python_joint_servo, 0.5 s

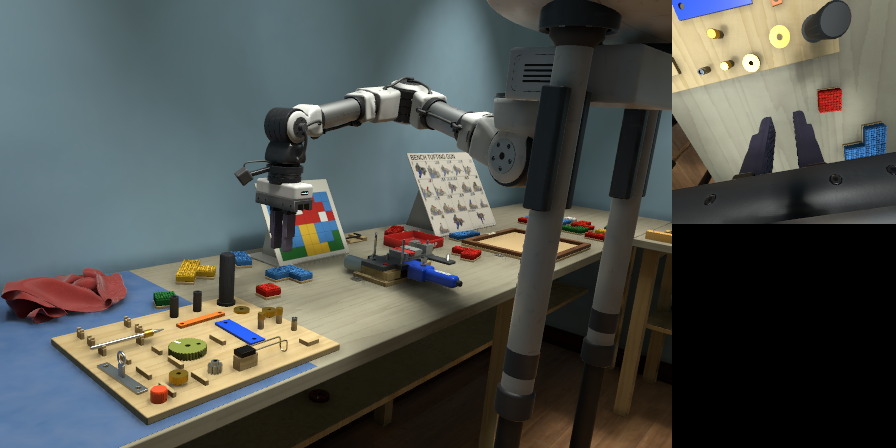R joints 17 104 -95 118 -79 79 4, 565 283 135, 0 -1 -100, 100 7 0, 21. Torso joints 616. Base. Camera -254 925 397, 71 -68 -20, -68 -73 7
arm.servo_j([0.303, 1.821, -1.665, 2.051, -1.383, 1.380, 0.078])
arm.gripper.move(0.021)
torso.move(0.616)
base.move(0.000, 0.000, 0.000)

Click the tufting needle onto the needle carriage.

arm.servo_j([-0.056, 1.790, -1.702, 1.745, -1.372, 1.408, 0.130])
